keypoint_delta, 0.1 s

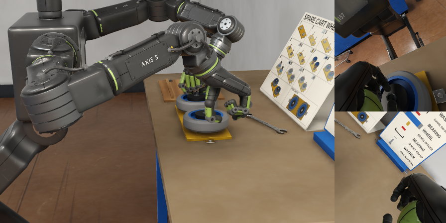R 124 388 1110, 0 100 0, 93 0 36, 13, tips 18 27 107, 17 67 107, 7 43 74, -10 40 66, -22 39 59. L 80 459 1572, 0 100 1, 93 0 37, 8, tips 17 -30 107, 18 -63 108, 7 -44 67, -10 -41 59, -22 -40 53. Base. Camera 508, -1 31 95, 100 2 0

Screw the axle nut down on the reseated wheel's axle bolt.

R500500500495500498504500501t499500499i500500500m500500500r500500500l500500500 L502499501492500508507500487t500500500i500500500m500500506r500500503l500500503 B500500500
